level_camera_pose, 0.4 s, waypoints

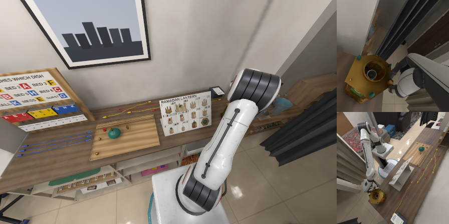R 560 647 573, 0 100 -1, 100 0 -9, 7, tips 13 47 177, 30 88 178, 9 63 99, -14 59 88, -31 57 80. Base. Head -15 48. Camera 1597, 0 74 67, 100 0 0
R640662393500600499600500491007t500500500i500500500m500500500r500500500l500500500 B500500500 E500500

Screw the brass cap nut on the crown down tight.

R640662393500600499600500491000t498517499i505484497m500500499l501500500
